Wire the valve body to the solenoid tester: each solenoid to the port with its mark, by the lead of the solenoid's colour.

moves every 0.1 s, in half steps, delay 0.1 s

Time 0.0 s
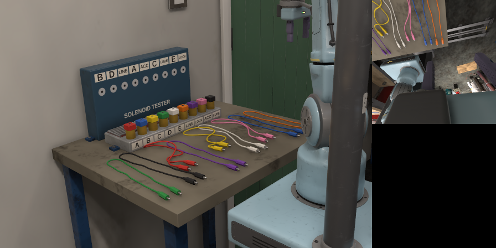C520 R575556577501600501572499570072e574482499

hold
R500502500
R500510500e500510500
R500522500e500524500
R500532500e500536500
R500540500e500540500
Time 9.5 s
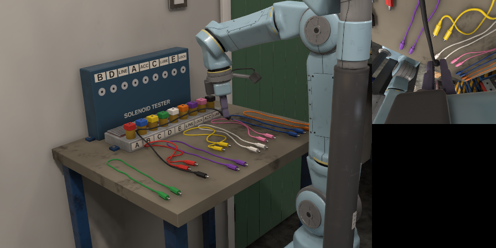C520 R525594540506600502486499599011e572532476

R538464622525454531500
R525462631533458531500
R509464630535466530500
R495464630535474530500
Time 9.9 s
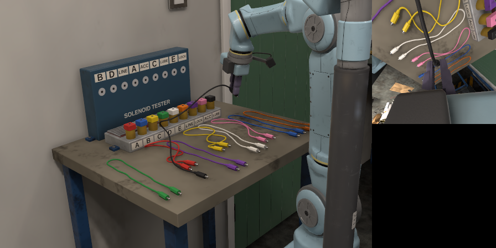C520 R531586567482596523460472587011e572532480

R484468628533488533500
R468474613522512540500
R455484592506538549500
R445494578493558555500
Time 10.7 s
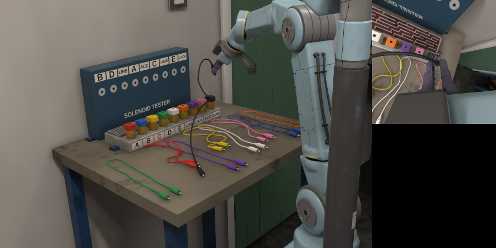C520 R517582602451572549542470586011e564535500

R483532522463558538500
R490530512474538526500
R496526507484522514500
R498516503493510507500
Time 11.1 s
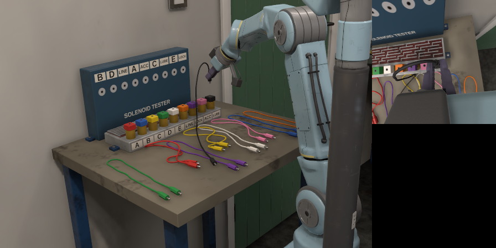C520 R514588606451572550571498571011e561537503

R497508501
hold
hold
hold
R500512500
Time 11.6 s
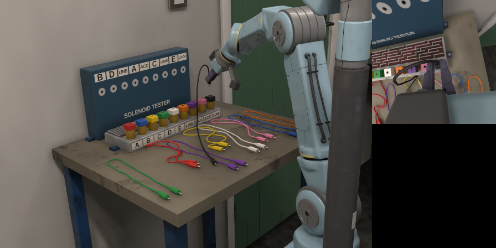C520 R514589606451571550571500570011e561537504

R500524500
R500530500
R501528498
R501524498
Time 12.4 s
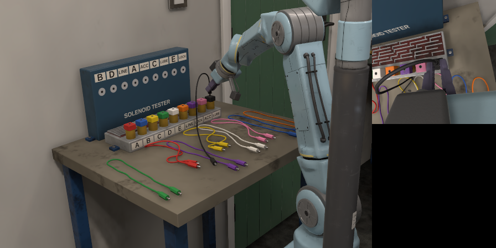C520 R514598606451571550571500570011e561538506

R499516502
R499520502
R499524502
R499522502
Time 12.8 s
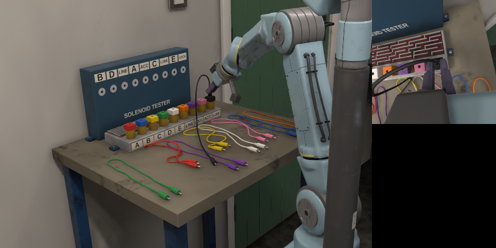C520 R514600606451571551571500570011e561538506

R499522502
R499518502
R499512502
R499508502
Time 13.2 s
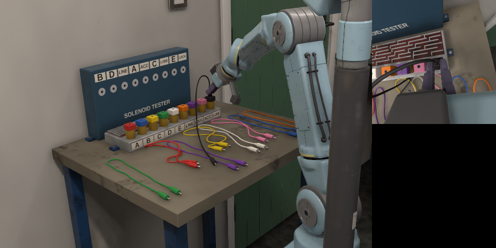C520 R514600606450570551571499570011e561538506

R499504502
hold
hold
R499504502498500499510
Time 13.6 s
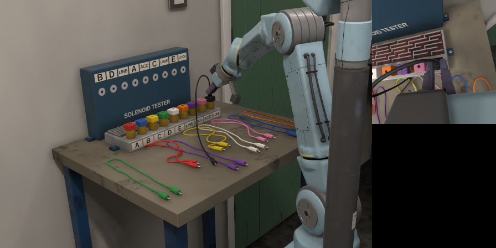C520 R514600606451571550571500570011e561538506

hold
hold
hold
R502500501
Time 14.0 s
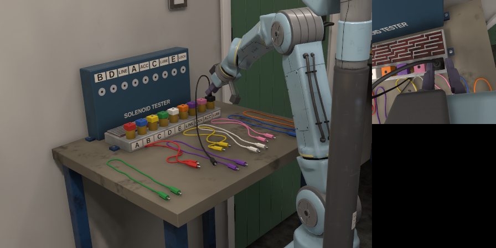C520 R514600606451571550571500570021e561538506

hold
hold
hold
R504496498
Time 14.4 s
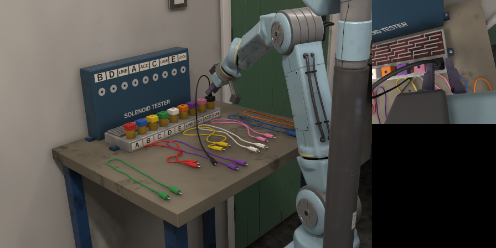C520 R514600606451572550571500570021e561538506

R510486488
R516474475497502501500
R519466453486502496500
R516470432473502490500
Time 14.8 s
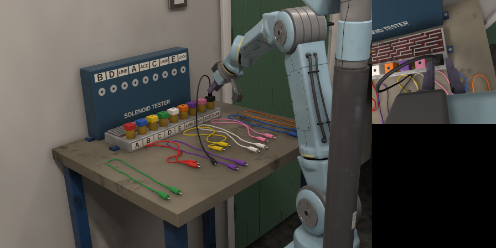C520 R516597602451573549572502570021e563536501

R504486412455506485500
R492506397440510478500
R485518388432512473500
R482522384428514468500
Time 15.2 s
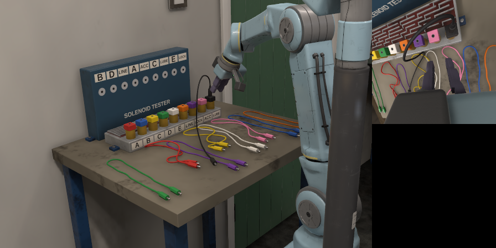C520 R516595582463590522577516562021e562535496

R478524386428514463500
R477524380427514458500
R476524375429516452500
R476526375429516447500
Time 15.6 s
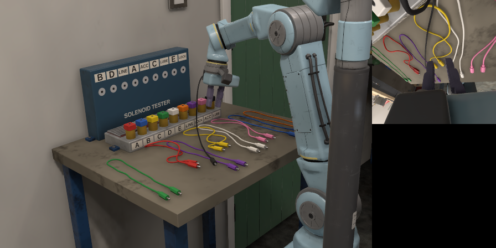C520 R511601554493595468590520538021e555537500

R480524384435512449500
R484522399448510455500
R489518421462506466500
R495516452477502480500
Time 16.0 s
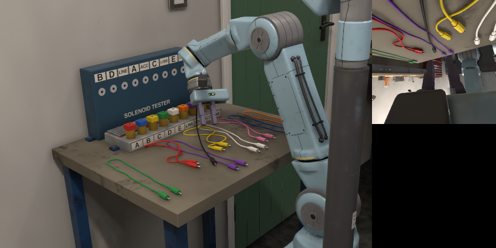C520 R508605534514577437596504526021e546540504

R497512475489500491500
R499506490
hold
hold
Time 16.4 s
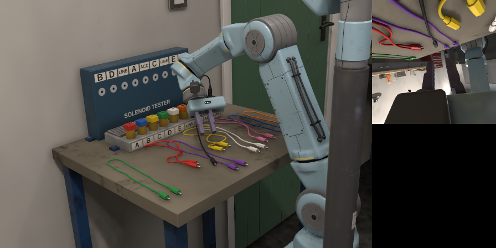C520 R507607529518571432597500526021e545541505

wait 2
R500504496500500500497
R501510487
R505524470
R509540453500502500500
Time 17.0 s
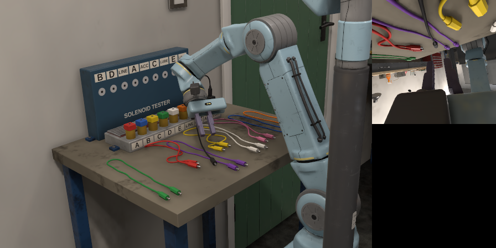C520 R508609527518571432597500526018e545540503

R509546449
R509546453500502500500
R507540467
R505530484
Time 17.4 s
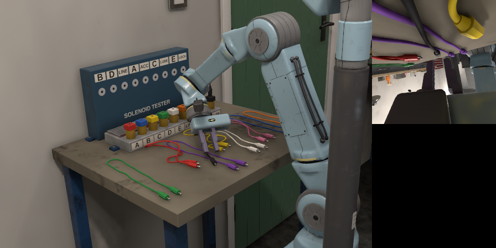C520 R509618517517571431597500524018e546539500

R503516495
R503508499
hold
hold
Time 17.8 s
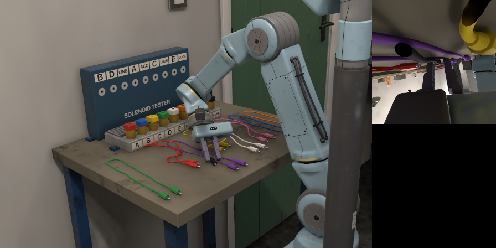C520 R510621516517571431597500524018e545539500

R501508498500500500482
hold
hold
hold
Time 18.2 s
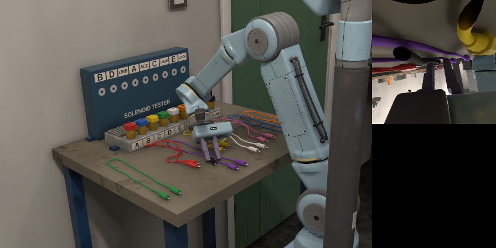C520 R511621516518571431597499524012e545539500

hold
hold
hold
hold
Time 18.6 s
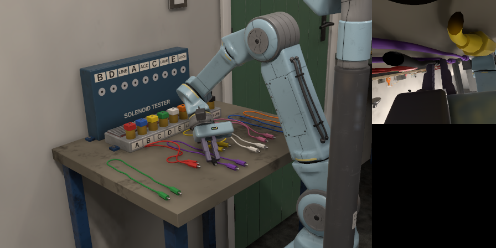C520 R511621516518571431597499524011e545539500

R495506497
R497502498
R497488498
R498470503502504501500
R504446519511518498500
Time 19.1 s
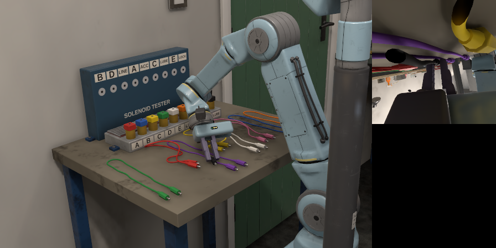C520 R510619516517571431597499524011e547539499

R510428540520536491500
R516420560530556486500
R520420580538570482500
R520418591541580481500
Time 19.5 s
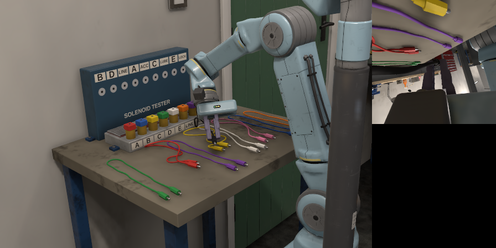C520 R514601528500584445598489483011e557535492

R514422597538582486500
R505424606533588493500
R498430610529590500500
R488434614526590505500
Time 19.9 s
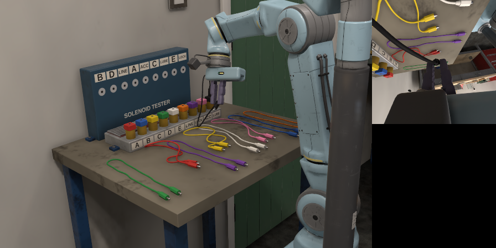C520 R516586547482594471572492431011e562534490

R483436618524592511500
R472448617520592517500
R464460615517592525500
R451474609513590532500
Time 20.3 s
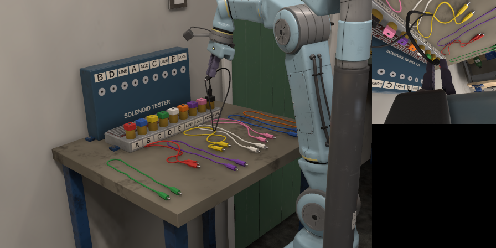C520 R512573572465593505512510401011e558535495

R445484600510584540500
R435504594508580543500
R433524581505572544500
R435546567504558538500
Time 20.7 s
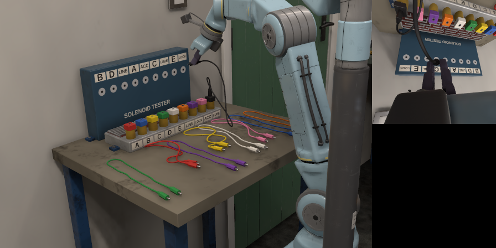C520 R499572596452578540444508418011e552537499

R444558554503540528500
R456558538502520516500
R468550527500506507500
R477534521501502503500
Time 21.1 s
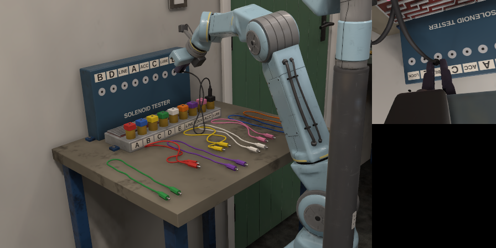C520 R490581605450570551429500430011e544541503

R484518514
R490506505
hold
hold
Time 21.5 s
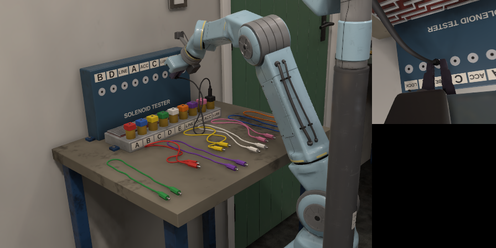C520 R487585607450570551428500430011e542542505

R500500500
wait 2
R494498506
R490496512
R489498514
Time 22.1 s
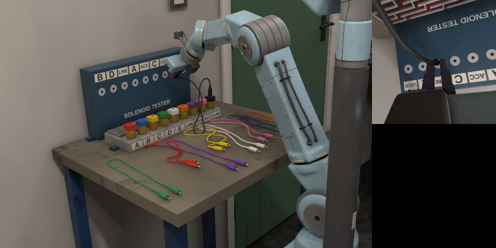C520 R486584608450570551429500430011e541543507

R489500514
R489500510
R490500508
R492500509
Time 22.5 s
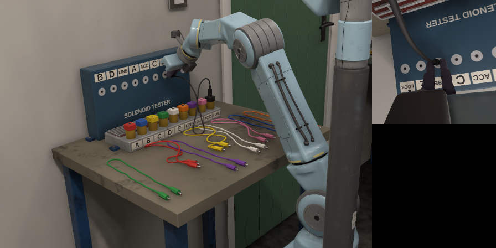C520 R484584611450570551428500430011e539545509

R488502511
R486502515
R483502515
R484502514
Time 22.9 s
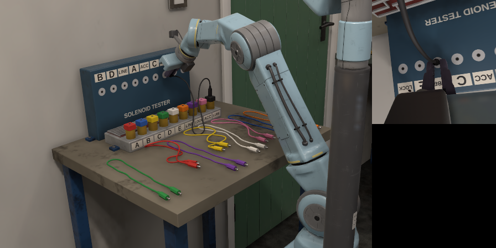C520 R482584612450570551429500430011e537546511

R487500513
R490500508
R494500506
R496500502
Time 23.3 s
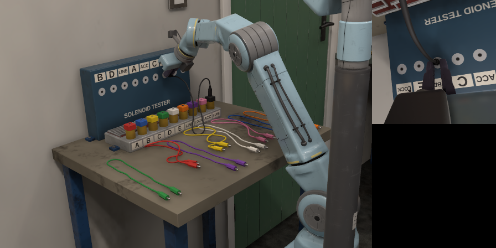C520 R482584613450571550429500430011e537546511

R500500500
hold
hold
R500500500500500500510
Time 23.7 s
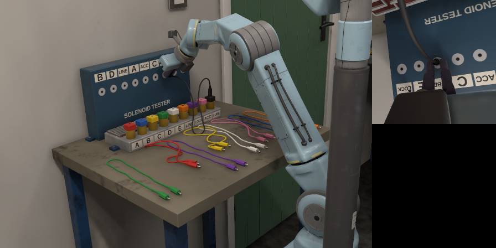C520 R482584613450570551428500430011e537546510

hold
hold
hold
hold
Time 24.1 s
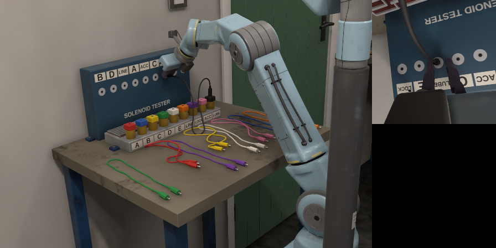C520 R482584613450570551428500430021e537546510

hold
R501498498
R503496495
R512484489500498500500
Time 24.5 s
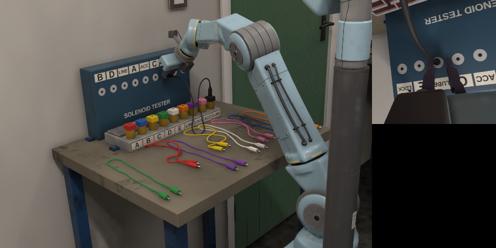C520 R482584612450570551428500430021e538546510

R525472480499496497500
R540462468500486488500
R546462458501472477500
R549472453504454460500
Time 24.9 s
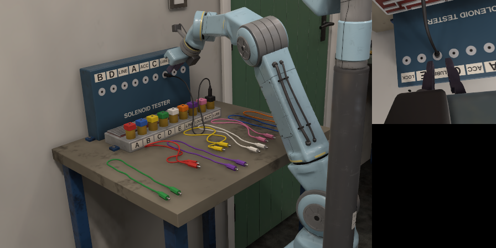C520 R490577606451574546437506423021e543542506

R548488452505438448500
R548500455502428442500
R550504456499422442500
R547510457496418447500
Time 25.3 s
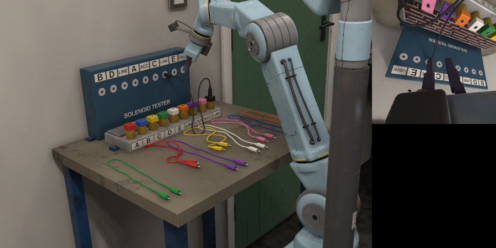C520 R500576595466590526489524403021e547541507

R546516458492418454500
R545520460487418461500
R545522460483418463500
R546524458477416469500
